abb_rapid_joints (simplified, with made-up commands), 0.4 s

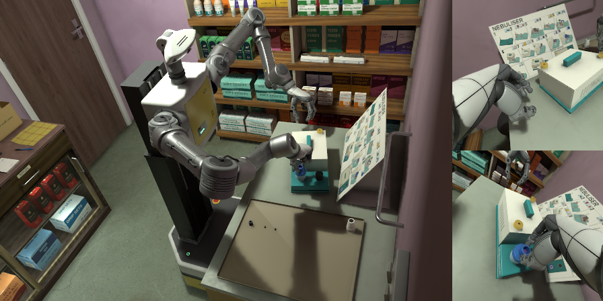R joints 89 56 -102 128 57 -30 37, 528 -29 112, 0 1 -100, 34 94 1, 10, tips 15 32 134, 17 66 135, 7 48 68, -11 47 60. L joints 42 100 -83 142 -3 -30 116, 462 289 110, 9 -36 -93, -99 3 -11, 31, tips 15 -27 134, 26 -74 135, 7 -74 135, -11 -44 71. Torso joints 665. Base. Camera 832 -1061 1168, -39 65 -65, 91 37 -18
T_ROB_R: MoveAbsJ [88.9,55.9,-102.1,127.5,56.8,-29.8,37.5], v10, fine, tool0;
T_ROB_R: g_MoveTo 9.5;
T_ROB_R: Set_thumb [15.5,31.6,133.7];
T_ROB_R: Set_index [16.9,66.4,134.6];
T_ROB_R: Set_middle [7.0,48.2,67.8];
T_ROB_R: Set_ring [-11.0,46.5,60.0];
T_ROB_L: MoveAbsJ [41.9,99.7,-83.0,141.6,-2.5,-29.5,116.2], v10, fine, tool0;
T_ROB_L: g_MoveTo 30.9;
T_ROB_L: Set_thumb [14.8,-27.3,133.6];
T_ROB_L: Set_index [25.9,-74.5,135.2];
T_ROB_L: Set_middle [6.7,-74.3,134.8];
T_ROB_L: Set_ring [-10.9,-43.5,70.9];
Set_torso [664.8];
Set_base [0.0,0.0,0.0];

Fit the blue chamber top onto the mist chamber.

T_ROB_R: MoveAbsJ [88.8,56.0,-102.0,127.5,56.6,-29.8,37.5], v10, fine, tool0;
T_ROB_R: g_MoveTo 16.4;
T_ROB_R: Set_thumb [15.2,26.8,133.8];
T_ROB_R: Set_index [16.8,72.0,134.9];
T_ROB_R: Set_middle [6.9,48.1,67.6];
T_ROB_R: Set_ring [-11.0,45.7,60.7];
T_ROB_L: MoveAbsJ [41.8,99.6,-83.0,141.5,-2.8,-29.5,116.3], v10, fine, tool0;
T_ROB_L: Set_thumb [14.6,-27.2,133.6];
T_ROB_L: Set_index [25.8,-74.2,135.3];
T_ROB_L: Set_ring [-10.9,-43.5,71.0];
Set_base [-0.1,-0.1,0.0];
